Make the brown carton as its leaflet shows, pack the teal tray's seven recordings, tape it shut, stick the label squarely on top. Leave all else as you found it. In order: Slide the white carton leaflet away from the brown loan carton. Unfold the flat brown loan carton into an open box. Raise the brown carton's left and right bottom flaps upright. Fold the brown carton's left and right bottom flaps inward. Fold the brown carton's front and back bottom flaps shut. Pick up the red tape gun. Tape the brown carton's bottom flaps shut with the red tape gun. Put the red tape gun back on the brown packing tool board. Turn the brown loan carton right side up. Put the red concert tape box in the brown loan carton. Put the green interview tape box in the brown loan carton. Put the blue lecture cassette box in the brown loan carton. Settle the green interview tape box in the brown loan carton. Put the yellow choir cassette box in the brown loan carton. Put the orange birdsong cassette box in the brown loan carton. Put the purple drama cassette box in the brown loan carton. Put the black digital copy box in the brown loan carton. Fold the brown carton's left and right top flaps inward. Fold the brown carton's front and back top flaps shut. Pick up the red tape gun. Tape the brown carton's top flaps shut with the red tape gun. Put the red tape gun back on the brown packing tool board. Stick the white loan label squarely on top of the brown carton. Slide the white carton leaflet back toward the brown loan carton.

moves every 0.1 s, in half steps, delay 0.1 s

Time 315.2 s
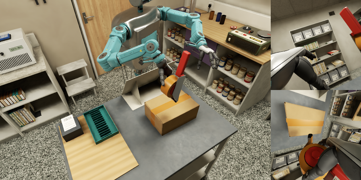C544 R534652410514544411564565542096t516490623i521609621m504609626e450638455 L593653449489574434450553568096t515512623i521398626m504394626e599634570

R467492460501494498500 L449450519532478536500
R466492458501494498500 L436454530536482535500
R469492459503494495500 L423458542540486534500e467434487
R469490461501492496500 L420464547538490530500e463426488
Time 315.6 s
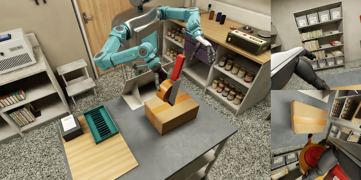C544 R527651401519545413563563546096t516490623i521609621m504609626e445638456 L583643453477582448429522566096t515512623i521398626m504394626e594622565

R480494475 L446476535527494519500
L477492515
hold
hold
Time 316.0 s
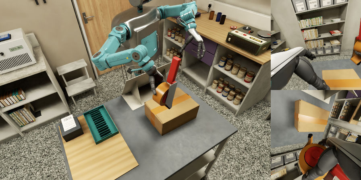C544 R523650396523545414562561549096t516490623i521609621m504609626e442637457 L571638461467587462424499565096t515512623i521398626m504394626e589612564

R499496502
R498498501502500499500
R498498501
R501498502 L502500499
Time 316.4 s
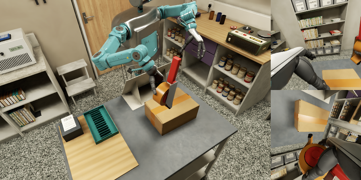C544 R523650396523545414562561549096t516490623i521609621m504609626e442637457 L571638461467587463424499565096t515512623i521398626m504394626e589612564

hold
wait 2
L500500500
hold
hold
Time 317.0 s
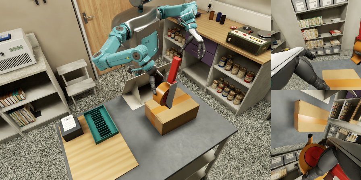C544 R523650396523546414562561549096t516490623i522608621m504609626e442637456 L572638460467587462424499565096t515512623i521398626m504394626e589612564

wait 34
Ri500482504
hold
hold
hold
hold
hold
hold
hold
hold
hold
hold
hold
B499497500
B497490499
B495480498
B492470497
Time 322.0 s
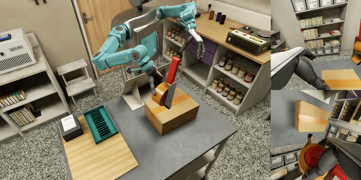C544 R521650395523546414562561549096t516490623i522608621m504609626e441637456 L570638459467586462424499565096t515512623i521398626m504394626e587612563

B490461496
B487454495
B486448495
B484443495
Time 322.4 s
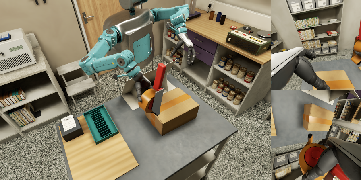C544 R503650384521546414563561548096t516490623i522608621m504609626e426637447 L552638448466587463425499566096t515512623i521398626m504394626e573612552

B483439494
L498500499 B483436494
B483435494
B482435494
